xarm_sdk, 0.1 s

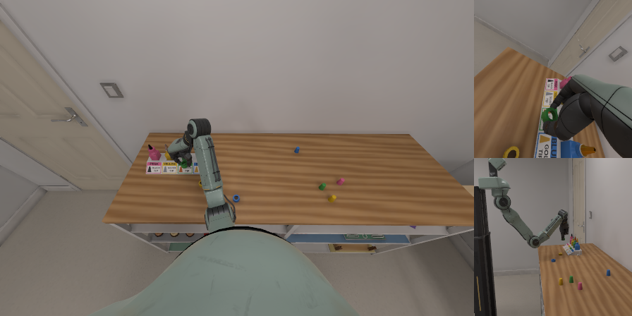R 560 306 146, -1 0 -100, 22 98 -1, 17, tips 19 30 149, 20 79 150, 8 54 76, -14 51 67. Base. Head 5 50. Camera 107 6 758, 64 5 -77, 8 -100 0
arm.set_servo_cartesian([560.3, 305.5, 145.5, -179.6, -0.5, 167.4])
arm.set_gripper_position(127)
arm.move_thumb(19.2, 30.3, 148.6)
arm.move_index(20.3, 79.3, 150.0)
arm.move_middle(7.8, 54.0, 75.9)
arm.move_ring(-14.2, 51.2, 67.0)
base.move(0.0, 0.0, 0.0)
head.move(4.6, 50.4)

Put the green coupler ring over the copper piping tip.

arm.set_servo_cartesian([600.3, 322.0, 167.4, -180.2, -0.1, 172.9])
arm.set_gripper_position(15)
arm.move_thumb(20.2, 40.1, 146.8)
arm.move_index(21.3, 70.3, 147.9)
arm.move_middle(7.8, 54.0, 75.8)
arm.move_ring(-14.3, 51.2, 66.9)
base.move(0.1, 0.0, 0.0)
head.move(4.7, 50.4)
